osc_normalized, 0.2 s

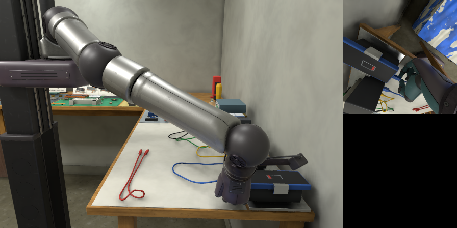R 587 -246 45, 10 96 -27, -5 -27 -96, 0, tips 10 38 105, 19 54 110, 7 45 63, -10 43 56, -22 41 51. Base. Camera 438 -809 377, -3 96 -27, 100 3 0

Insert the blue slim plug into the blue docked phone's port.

[0.000, 0.000, 0.000, 0.000, 0.000, 0.000, 0.98, -0.008, -0.044, 0.009, -0.005, 0.045, 0.012, 0.000, 0.000, 0.000, 0.000, 0.000, 0.000, 0.000, 0.000, 0.000, 0.000, 0.000, 0.000]
